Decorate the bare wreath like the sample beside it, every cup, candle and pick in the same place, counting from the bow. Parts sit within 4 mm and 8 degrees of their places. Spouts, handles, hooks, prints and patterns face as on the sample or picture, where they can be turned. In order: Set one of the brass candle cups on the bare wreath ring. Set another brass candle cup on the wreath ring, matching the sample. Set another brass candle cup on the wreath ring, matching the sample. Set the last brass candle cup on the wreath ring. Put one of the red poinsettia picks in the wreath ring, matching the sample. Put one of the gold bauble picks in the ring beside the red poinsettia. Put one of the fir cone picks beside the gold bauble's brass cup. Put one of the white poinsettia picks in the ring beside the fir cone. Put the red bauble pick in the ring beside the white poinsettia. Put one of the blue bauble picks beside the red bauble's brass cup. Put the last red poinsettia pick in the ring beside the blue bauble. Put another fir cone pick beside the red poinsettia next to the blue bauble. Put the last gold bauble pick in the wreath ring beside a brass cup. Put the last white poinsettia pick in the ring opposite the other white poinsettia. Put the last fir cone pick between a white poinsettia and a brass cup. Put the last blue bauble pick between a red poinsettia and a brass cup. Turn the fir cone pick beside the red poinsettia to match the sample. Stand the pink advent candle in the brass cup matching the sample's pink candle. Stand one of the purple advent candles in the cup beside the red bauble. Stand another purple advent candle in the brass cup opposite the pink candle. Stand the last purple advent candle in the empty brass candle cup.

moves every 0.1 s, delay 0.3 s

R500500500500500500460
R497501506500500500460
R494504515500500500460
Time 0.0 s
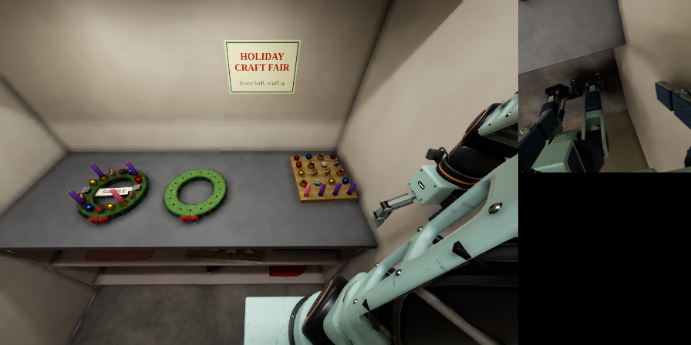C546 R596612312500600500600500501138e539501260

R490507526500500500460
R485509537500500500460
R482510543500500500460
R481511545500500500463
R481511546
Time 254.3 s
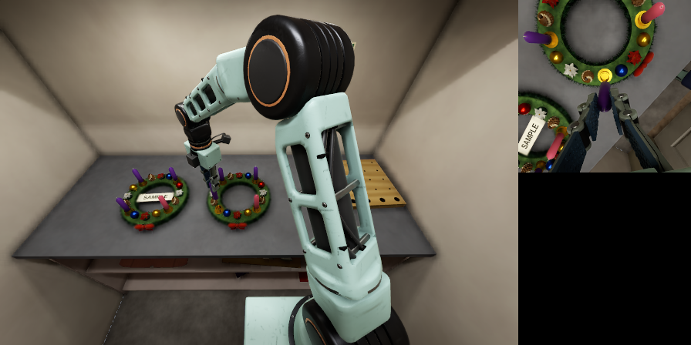C546 R461634363500600500578500438018e512520308

R500519500
R500513500
R500511500e500505506
R500507500
hold
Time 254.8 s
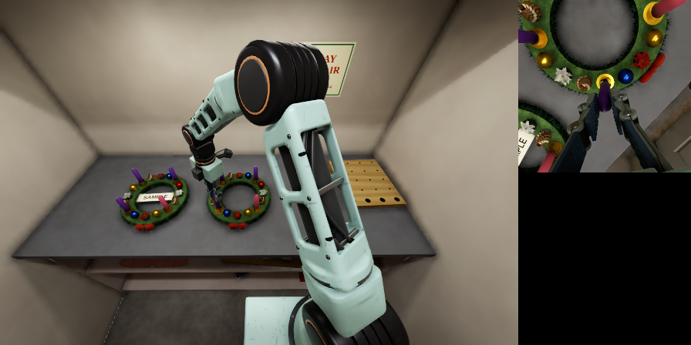C546 R461648363500600500578500438018e508525313

hold
hold
R500506500
R500510500
R500513500
R500512500
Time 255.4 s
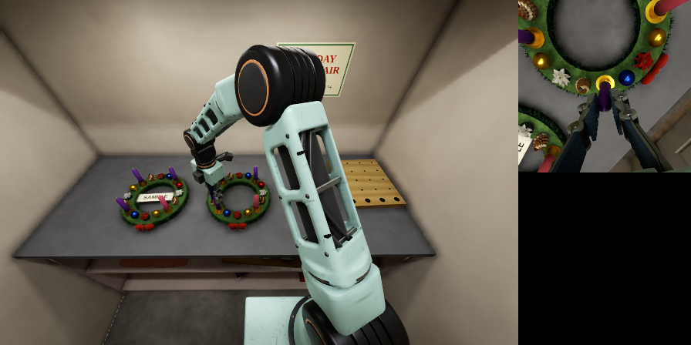C546 R461650363500600500578500438018e508526314

R500508500
hold
R500505500
R500504500
R500503500
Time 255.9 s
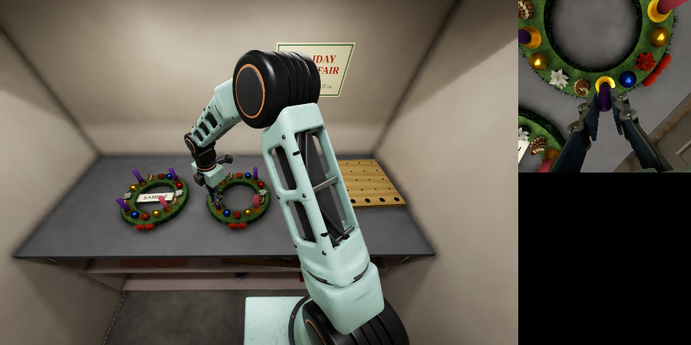C546 R460653363500600500578500438018e507527316

hold
hold
R500502500500500500510
R500500500
hold
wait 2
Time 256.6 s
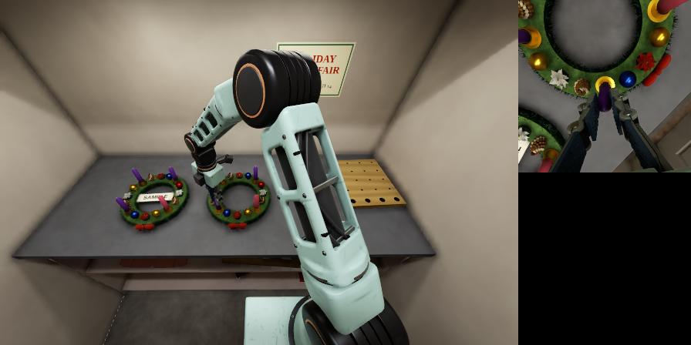C546 R460653363500600500578500438021e508527315

hold
hold
R500491500500500500540
R501482500500500500540
R501473500500500500540
R503468501500500500540
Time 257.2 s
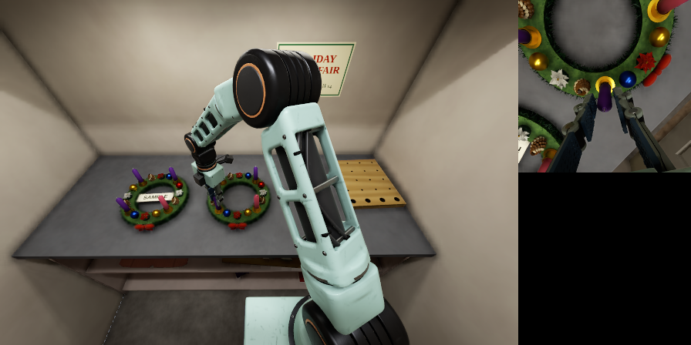C546 R461651362500600500578500438029e508526314

R510463504500500500540
R518460507500500500540
R525464510500500500540
R527470511499500500540
R523479509499500500535
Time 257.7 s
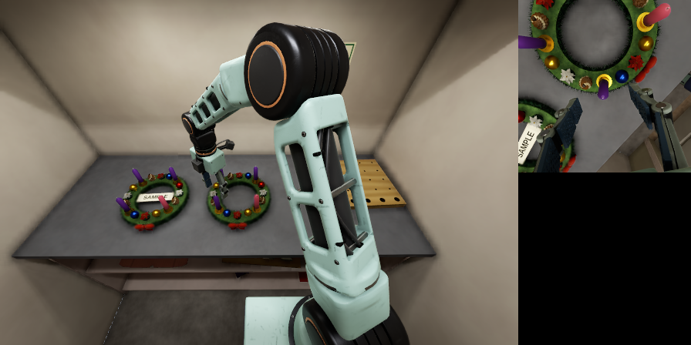C546 R465633364500600501578500438089e514518307

R517486507
R508494503
hold
hold
hold
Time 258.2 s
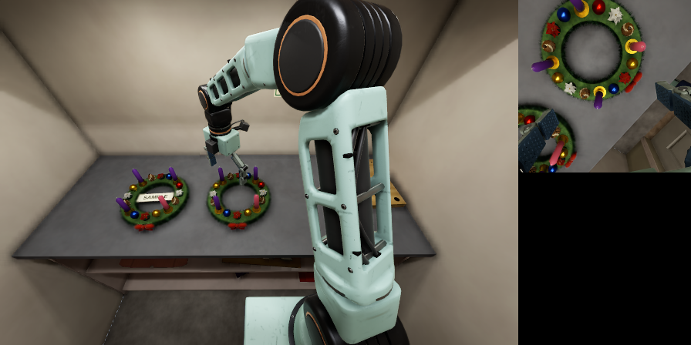C546 R475623368499600500578500438138e521514304

hold
hold
hold
hold
hold
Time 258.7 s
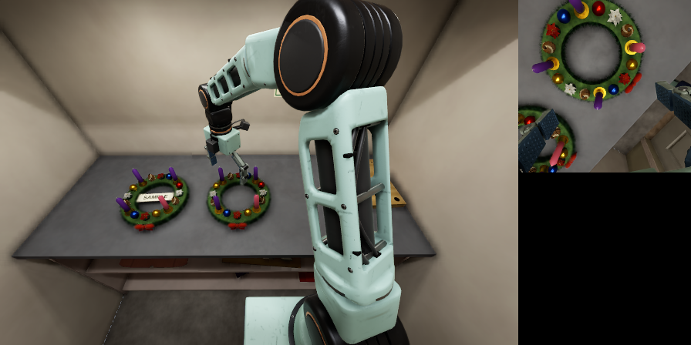C546 R475623368500600500578500438138e521515304

hold
hold
hold
hold
hold
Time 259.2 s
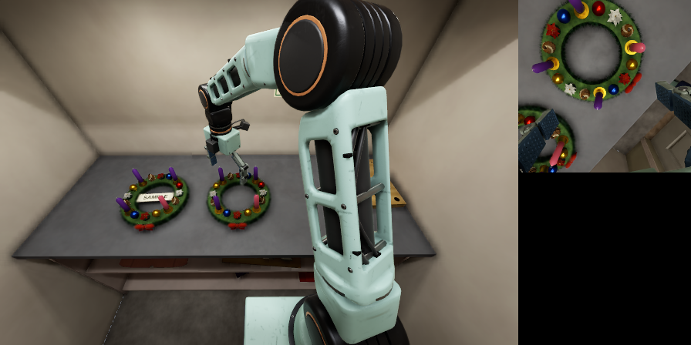C546 R475623368500600500578500438138e521515304

done
